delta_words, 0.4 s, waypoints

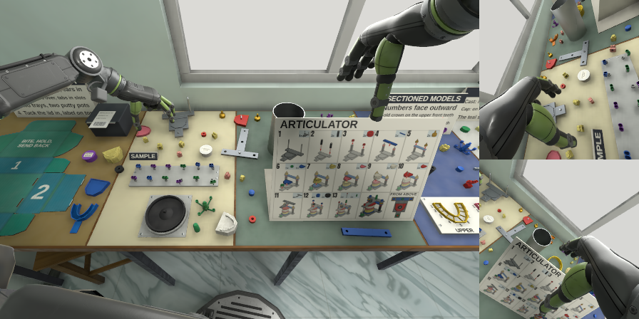R 204 203 317, 0 100 -1, -10 1 100, 96, tips 15 -12 123, 21 106 124, 4 106 125, -13 107 122, -28 104 102. L -262 432 506, 0 100 -1, -90 -1 -43, 85, tips 15 3 124, 23 -96 126, 7 -97 125, -10 -40 66, -22 -39 59. Base. Camera 562, 0 77 64, 100 0 0

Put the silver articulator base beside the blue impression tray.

R right 0t500500500i500500500r500500500 L left 30 down 7 away 37 ccw 6 open 1t500500500i500499500m500500500r500500500l500501499
